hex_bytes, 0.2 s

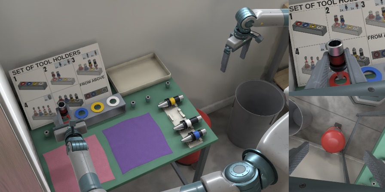R 431 1156 1175, 0 100 0, -77 0 -64, 128. L -348 1218 934, -39 20 90, 92 0 39, 34. Base. Camera 1366, 1 77 64, 100 -1 0

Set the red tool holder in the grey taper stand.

8067F780080080080000075F81181E800800800D07800800800
